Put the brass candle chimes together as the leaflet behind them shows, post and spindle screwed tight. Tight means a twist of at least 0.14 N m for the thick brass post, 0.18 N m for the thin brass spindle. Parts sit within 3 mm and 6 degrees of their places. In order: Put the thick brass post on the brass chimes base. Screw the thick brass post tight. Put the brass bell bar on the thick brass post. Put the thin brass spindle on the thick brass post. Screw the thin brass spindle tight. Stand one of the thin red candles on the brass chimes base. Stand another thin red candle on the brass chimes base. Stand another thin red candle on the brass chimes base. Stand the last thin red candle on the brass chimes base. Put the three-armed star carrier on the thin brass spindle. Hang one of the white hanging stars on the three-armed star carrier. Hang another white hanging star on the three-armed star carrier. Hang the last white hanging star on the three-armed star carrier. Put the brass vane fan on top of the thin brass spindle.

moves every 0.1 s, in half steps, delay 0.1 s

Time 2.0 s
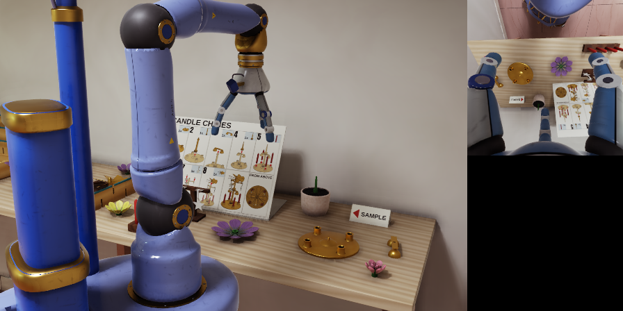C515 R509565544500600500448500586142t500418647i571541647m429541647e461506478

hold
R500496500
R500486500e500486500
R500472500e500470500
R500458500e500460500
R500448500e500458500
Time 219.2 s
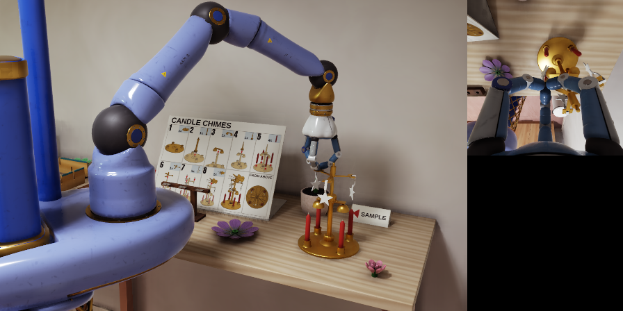C515 R557598575500600500553500415005t500490633i510505633m491506633e485504552

R500502500
R500502500
R500502500t500502498i496497496
R500502500
hold
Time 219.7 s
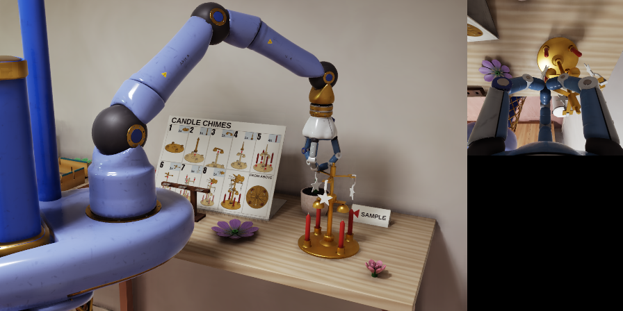C515 R557599575500600500553500415005t500490633i510505633m491506632e485504552

R500502500
hold
R499502498
R499502498
R500502500
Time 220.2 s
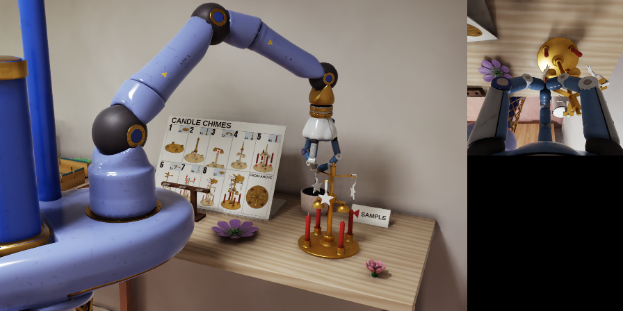C515 R557600575500600500553500415005t500490633i510505632m491505632e485504552

hold
R500502500
hold
R500502500
R500504500
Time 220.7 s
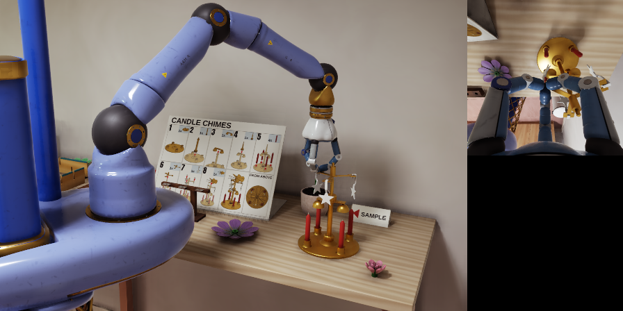C515 R557600575500600500553500415005t500490633i510505632m491505632e485504552

R500500500
hold
hold
hold
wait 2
Rt500503498i496498498m503499499
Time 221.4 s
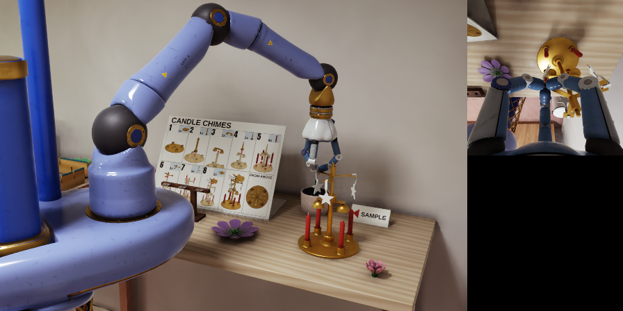C515 R557600575500600500553500415005t500490633i510505632m491505632e485504552

Rt500501499i498499499m501499499
Rt500499500i501500500m499500500
Ri501501500m499501500
Rt500498500i502501500m498501500
Rt500497500i503502500m497502500
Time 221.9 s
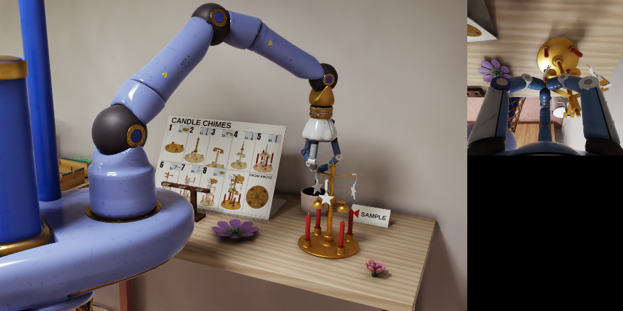C515 R557600575500600500553500415007t500489633i510505632m490506632e485504552

Rt500495500i504502500m496503500
Rt500490500i508505500m491505500
hold
Rm494503501
hold
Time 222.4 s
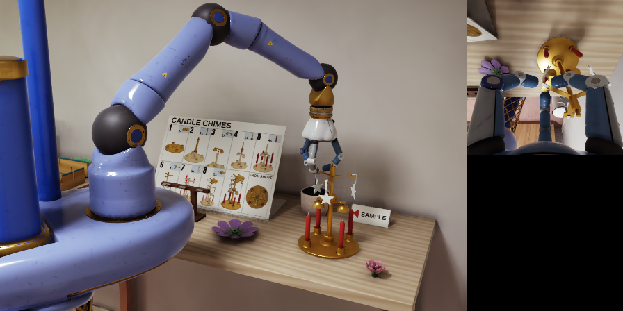C515 R557600575500600500553500415026t500478633i518510632m482510632e485504552

hold
Rm499501501
R498488501
R494472502m498501501
R473472515500496500500m499500500
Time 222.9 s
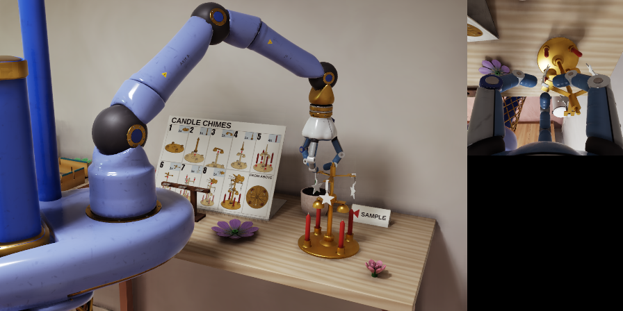C515 R557597575501600500553500415028t500478633i519511632m481511633e484503552

R446484529500494500500
R427500541500492500500i500501500
R420512545499492502500
R416520547499492502500
R417522549500492500500
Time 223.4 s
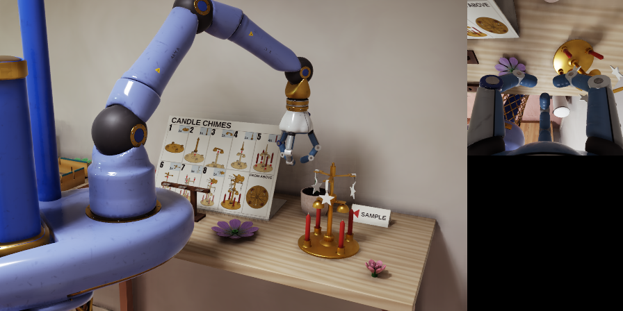C515 R538598586500600500559500419029t500478633i519511632m480511633e473497554

R420520545500492500500
R427518541501492502500
R445516532501494502500
R462510520499496502500
R478506511
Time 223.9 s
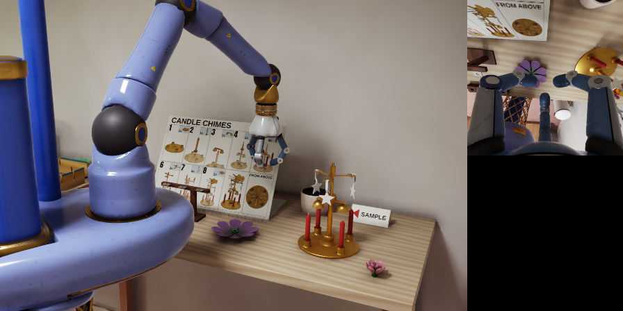C515 R521602595500600500564500423029t500478633i519511632m480511633e464495557

R491502505500498500500
hold
hold
hold
B500504500
B499512500
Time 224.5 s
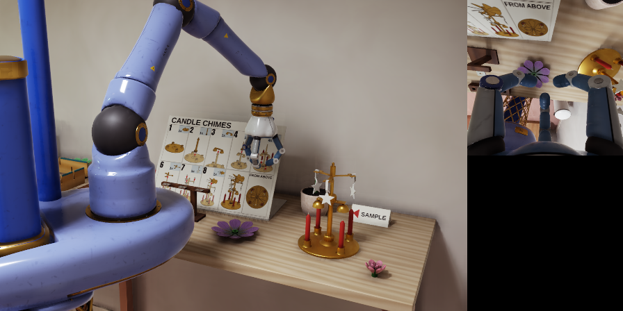C515 R520603596500600500564500423029t500478633i519511632m480511633e463495558

B498522500
B497530499
B496536499
B496539499
B497539499
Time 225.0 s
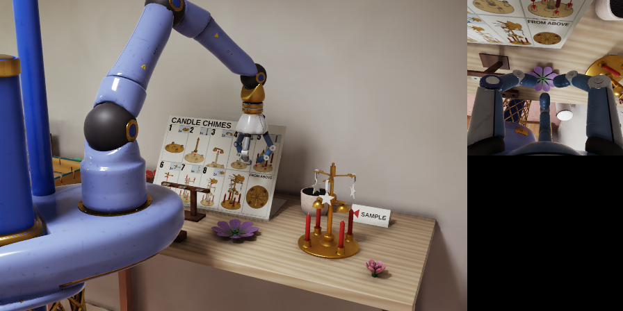C515 R511603607500600500564500423029t500478633i519511632m480511633e453495571

B497535500
B497529500
B498521499
B499510500
hold
